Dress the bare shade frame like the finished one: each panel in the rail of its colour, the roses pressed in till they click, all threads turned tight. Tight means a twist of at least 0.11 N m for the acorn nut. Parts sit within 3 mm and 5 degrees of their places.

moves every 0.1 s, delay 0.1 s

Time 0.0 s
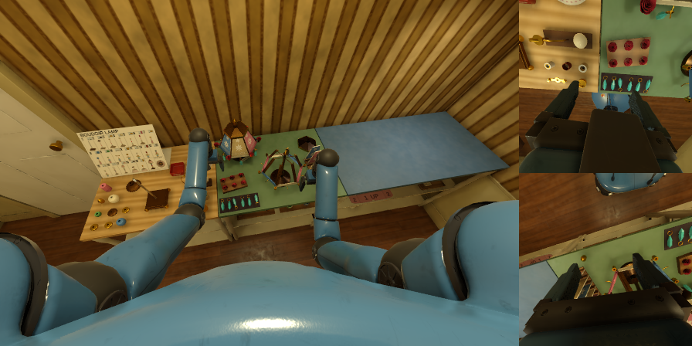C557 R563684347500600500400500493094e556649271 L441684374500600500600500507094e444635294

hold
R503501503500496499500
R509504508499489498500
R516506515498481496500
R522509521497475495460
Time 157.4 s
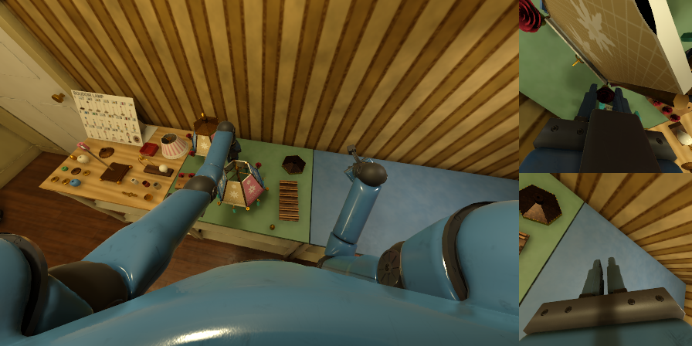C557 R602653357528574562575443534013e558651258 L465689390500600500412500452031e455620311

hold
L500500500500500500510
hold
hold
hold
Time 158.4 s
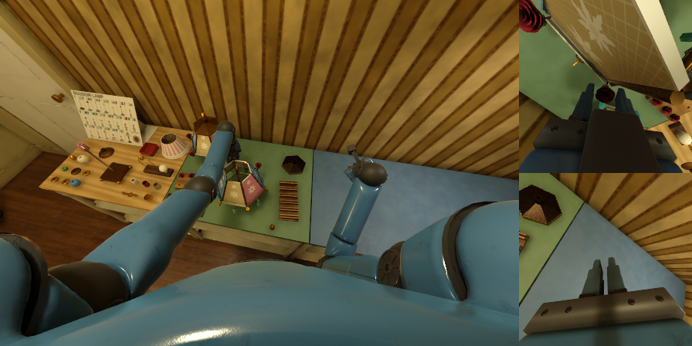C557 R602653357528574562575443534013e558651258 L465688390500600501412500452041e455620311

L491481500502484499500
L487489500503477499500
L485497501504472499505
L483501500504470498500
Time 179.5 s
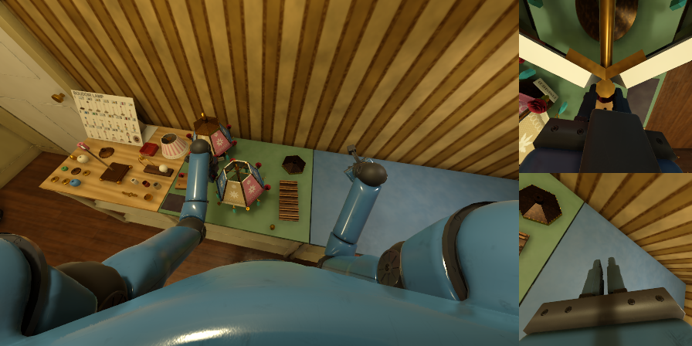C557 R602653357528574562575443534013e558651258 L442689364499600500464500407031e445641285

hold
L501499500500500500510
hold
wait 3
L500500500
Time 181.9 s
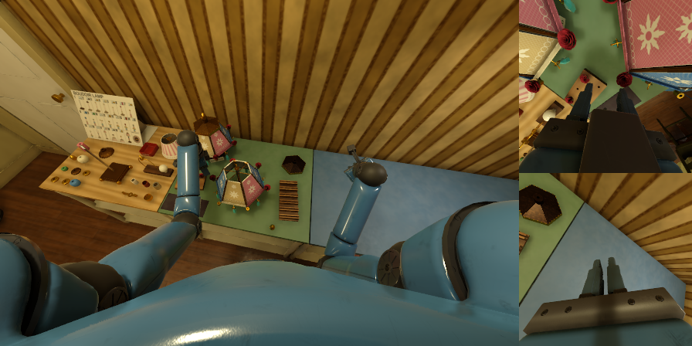C557 R602653357528574562575443534013e558651258 L434678370501600508542507410046e442639288

L488506507503470497500
L488509508503470497500
L487513509504470497500
L487515510506470497500
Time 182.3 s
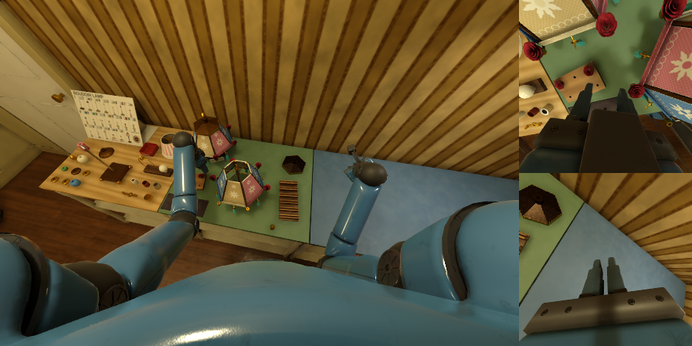C557 R602653357528574562575443534013e558651258 L428682374501599513582506443046e440639289

L487518510507470497500
L487519512507470497500
L487520512507471497500
L487520512508471498500
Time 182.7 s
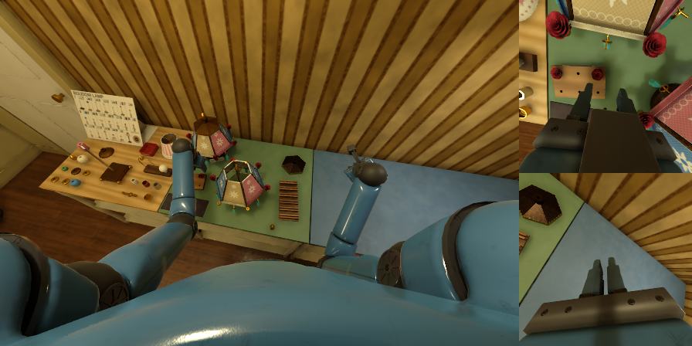C557 R602653357528573562575443534013e558651258 L422690379498597522599505486046e438639287

L488522511509472498500
L489523510508474498500
L492523506506482498500
L496520504504490499500
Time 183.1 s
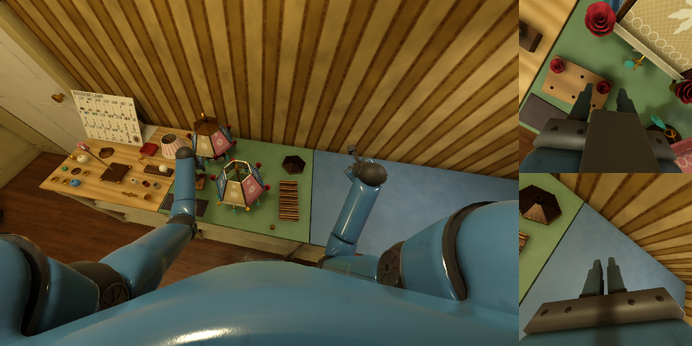C557 R602653357528574562575443534013e558651258 L417700383490595531596501527046e438640287

L498512501
L500503500500499500500
hold
hold
hold
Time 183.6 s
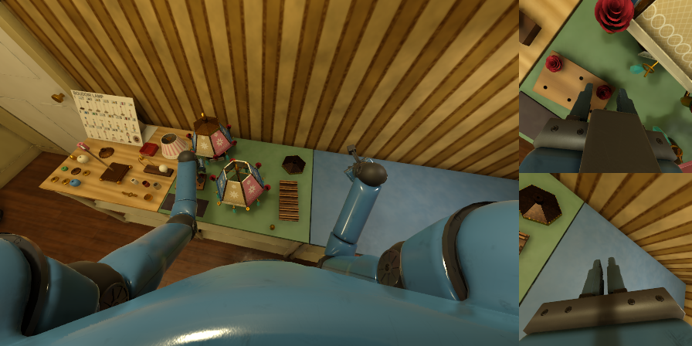C557 R602653357528574562575443534013e558651258 L416704384489594532595500532046e438640287

L500506500
L499513500501500500500
L499514500
L500513499
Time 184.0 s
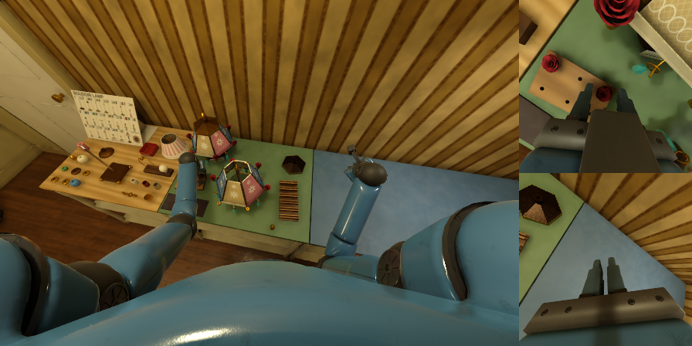C557 R602653357528574562575443534013e558651258 L416707384489594533595500532046e438639287

L500512499
L500510500
L500505500
hold
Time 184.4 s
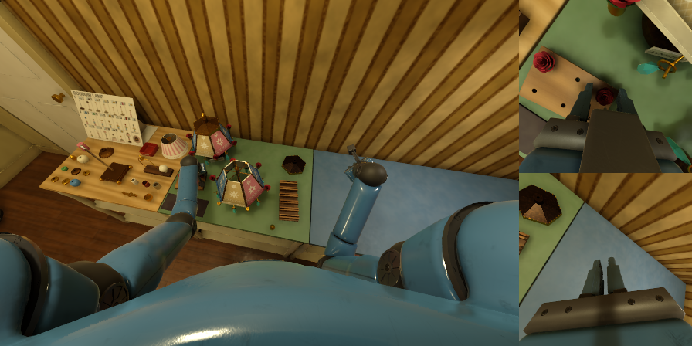C557 R602653357528574562575443534013e558651258 L416713384489594533595500532046e438639288

hold
L500500500500500500476
hold
hold
hold
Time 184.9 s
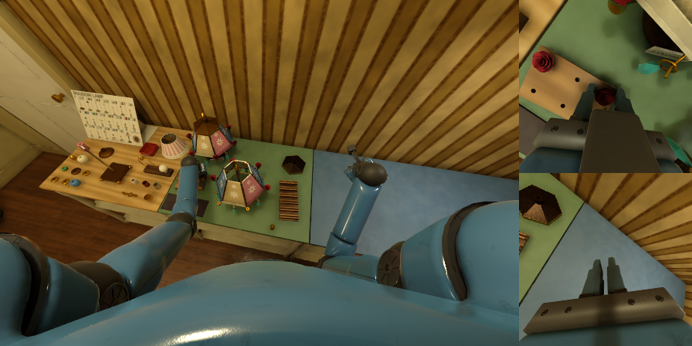C557 R602653357528574562575443534013e558651258 L416713384489594533595500532033e438639288

hold
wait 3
L500489500
L501477498
L504468491501501499500
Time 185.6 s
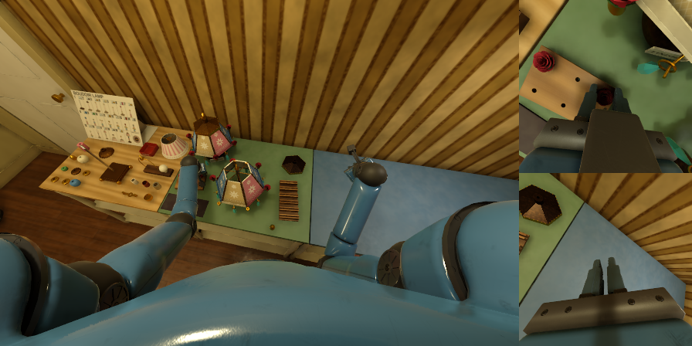C557 R602653357528574562575443534013e558651258 L416711384489594533595500532031e438639288

L508464482503501499500
L512461474505502500500
L516461469505502500500
L519461468505503500500
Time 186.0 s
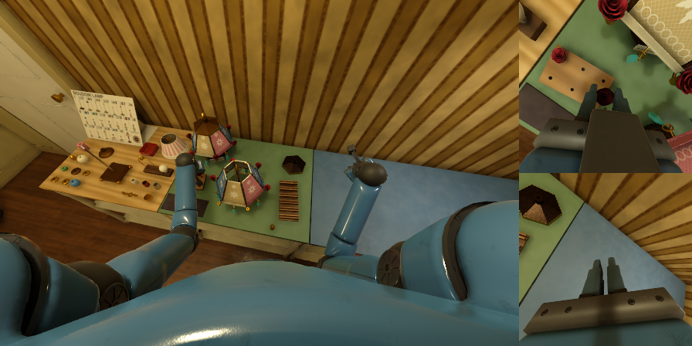C557 R602653357528574562575443534013e558651258 L419696377490592537595498531031e440645276

L522461469505503500500
L526461474504503501500
L530461478504503501500
L534462484504504500500
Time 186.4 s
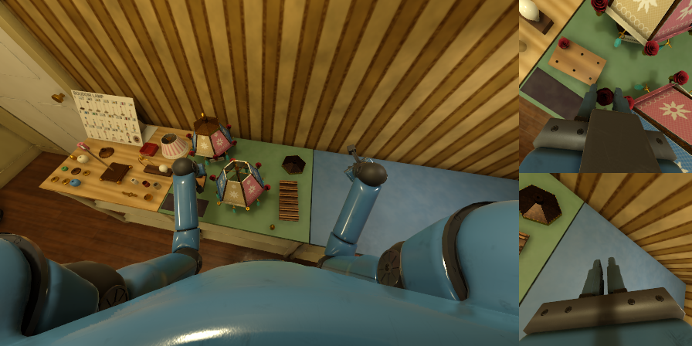C557 R602653357528573562575443534013e558651258 L429678364491589545596497526031e444650262

L537462488503505500500
L539462489502506500500
L539464486501507499500
L538467480500510499500
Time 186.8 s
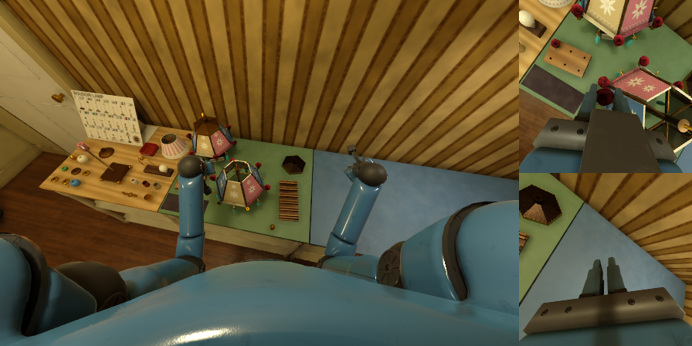C557 R602653357528573562575443534013e558651258 L444661357494587550598496519031e447650259

L538473473498512500500
L539488467497513500500
L540504465496512500500
L539519467494510501500
